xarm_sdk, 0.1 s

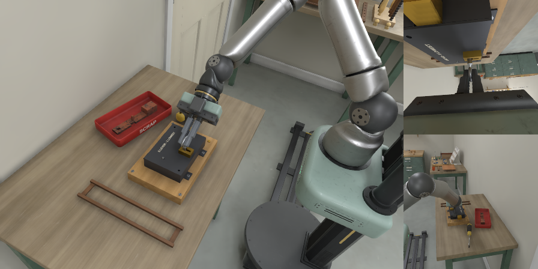R 466 291 112, 0 82 -57, -100 1 0, 6. Camera 268 756 665, 22 -66 -72, -90 -43 12
arm.set_servo_cartesian([465.8, 290.5, 111.6, 179.8, 55.0, -90.5])
arm.set_gripper_position(44)

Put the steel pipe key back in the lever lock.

arm.set_servo_cartesian([465.8, 290.5, 110.6, 179.7, 55.0, -90.6])
arm.set_gripper_position(190)
